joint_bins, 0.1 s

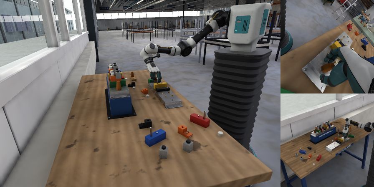R joints 38 30 60 61 -100 -86, 501 -387 926, 0 0 -100, 22 98 0, 40, tips 15 19 124, 24 75 125, 6 74 125, -10 40 66, -22 39 59. Torso joints 448. Base. Camera 1407 452 1327, -62 -69 -37, -74 68 -4

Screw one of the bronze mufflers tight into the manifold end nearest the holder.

128 128 128 128 128 128 91 128 132 128 128 125 128 129 125 128 128 128 128 128 128 128 128 128 128 128
